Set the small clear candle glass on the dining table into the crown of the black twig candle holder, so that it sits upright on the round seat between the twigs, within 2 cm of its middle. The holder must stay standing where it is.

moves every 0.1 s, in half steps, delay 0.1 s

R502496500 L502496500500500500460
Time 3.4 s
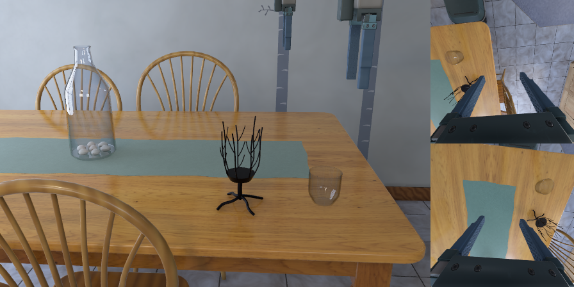C519 R553537583500600500492500400080e580474582 L563537439499600500492500400080e588474446

L502496509
L504496521
L508496542
L510496565
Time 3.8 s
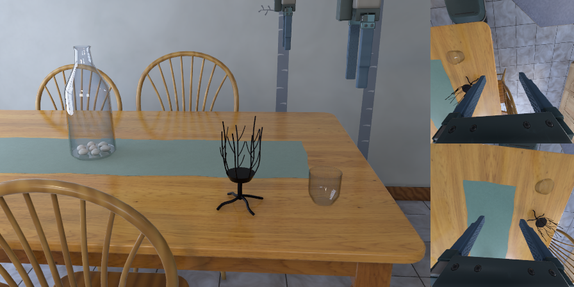C519 R553537583500600500492500400080e580474582 L563537442500600500492500400069e588474448

L512496584
L514496598
L517496605
L516496609
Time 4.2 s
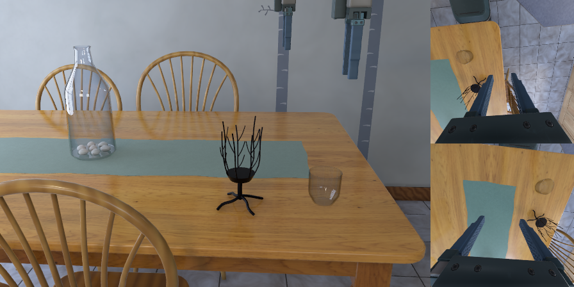C519 R553537583500600500492500400080e580474582 L566537460499600500492500400040e591474461

L516496609
L514496609
L514496609
L516496609
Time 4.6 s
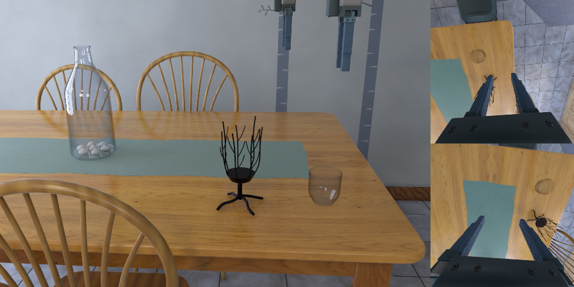C519 R553537583500600500492500400080e580474582 L568537482499600500492500400040e594474480

L516496607
L515496605
L514496598
L513496590
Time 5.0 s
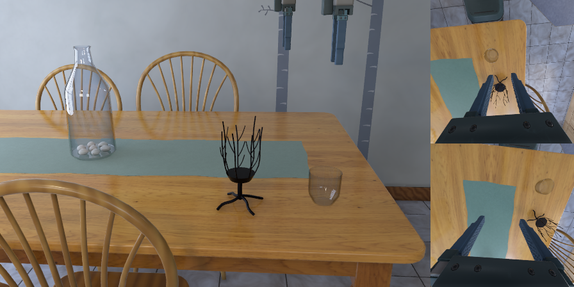C519 R553537583500600500492500400080e580474582 L571537504499600500492500400040e597474499

L511496571
L507496548
L505496525
hold
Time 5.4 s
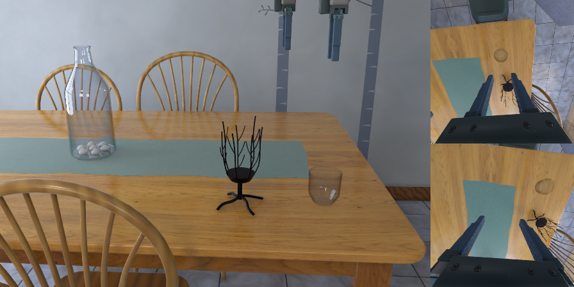C519 R553537583500600500492500400080e580474582 L573537518499600500492500400040e598474512

hold
hold
R502498500 L502500500
R502506500e500508500 L502506500e500508502
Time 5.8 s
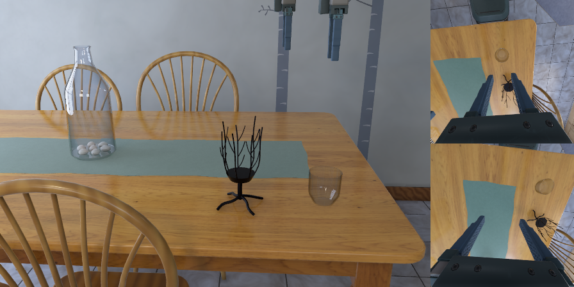C519 R553537583500600500492500400080e580474582 L573537518500600500492500400040e598474512

R502514500e500518500 L502514500e500518502
R502524498e500528500 L502524498e500528500
R502532498e500536500 L502534498e500536500
R502542498e500542500 L502542498e500542500
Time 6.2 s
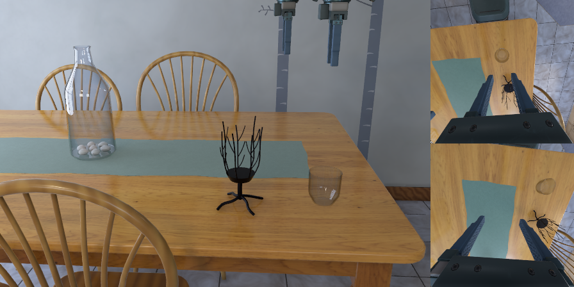C519 R553541583500600500492500400080e580477582 L573541518499600500492500400040e598477513

R502548500e500546500 L502550500e500546502
R502556500e500546500 L502556500e500546502
R502556500e500546500 L502556500e500546502
R504556501e500546500 L502556498e500546502
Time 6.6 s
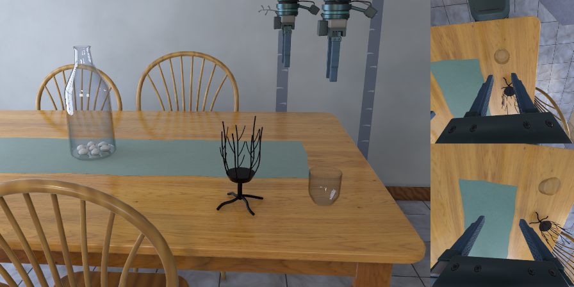C519 R553551583500600500492500400080e580487582 L573551518500600500492500400040e598487513

R502554500e500546500 L502554498e500546500
R502556500e500546500 L502556500e500546502
R502556498e500546500 L502556500e500546502
R502556498e500546500 L502556500e500546502
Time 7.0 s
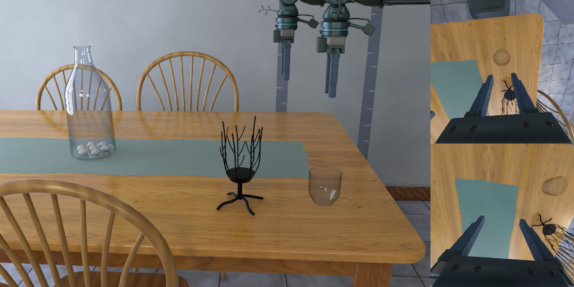C519 R553561583500600500492500400080e580497582 L573561518499600500492500400040e598497512

R502556498e500546500 L502556498e500546500
R502556500e500546500 L502556498e500546500
R502556500e500546500 L502556500e500546502
R502556500e500546500 L502556500e500546502
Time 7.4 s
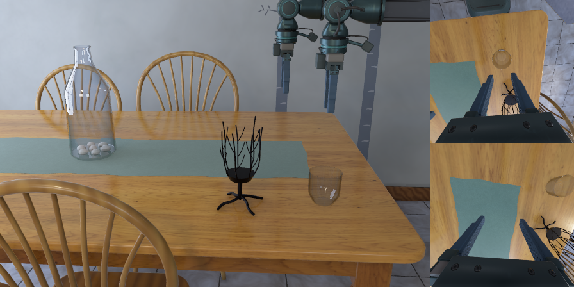C519 R553571583500600500492500400080e580507582 L573571518500600500492500400040e598507512

R502554500e500546500 L502556500e500546502
R502558500e500546500 L502558498e500546500
R502556498e500546500 L502556498e500546500
R502558498e500546500 L502558500e500546502
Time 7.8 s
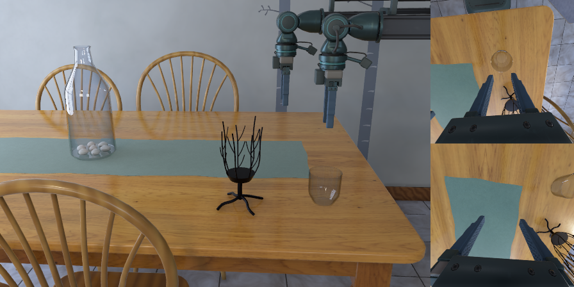C519 R553581583500600500492500400080e580517582 L573581518499600500492500400040e598517512

R502554498e500546500 L502554500e500546502
R502556500e500546500 L502558500e500546502
R502554500e500546500 L502556498e500546500
R502556500e500546500 L502556500e500546502
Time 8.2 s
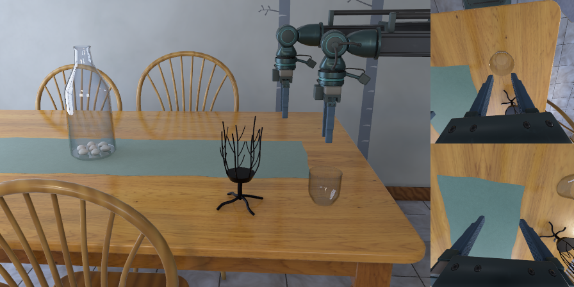C519 R553591583500600500492500400080e580527582 L573591518499600500492500400040e598527513

R502554500e500546500 L502556500e500546502
R502552500e500546500 L502554500e500546502
R502546500e500546500 L502548498e500546500
R502538498e500542500 L502538498e500542500
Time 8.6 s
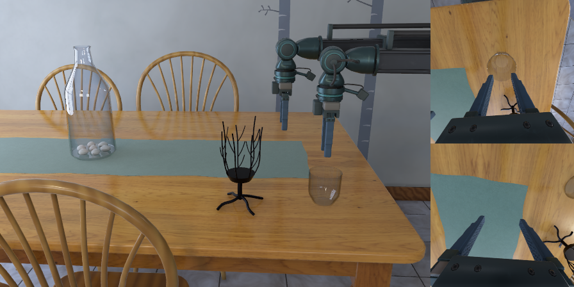C519 R553601583500600500492500400080e580537582 L573601518499600500492500400040e598537513

R502524498e500528500 L502524500e500528502
R502510498e498514500 L502510500e498514502
R502500500
hold
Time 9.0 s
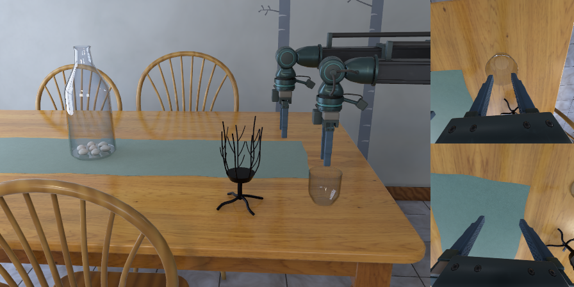C519 R553606583500600500492500400080e580543582 L573606518499600500492500400040e598543513

hold
R500500500 L500500500
R500512500e498514500 L500512500e498514502
R502528500e500532500 L502528500e500532502
R502544498e500542500 L502544498e500542500
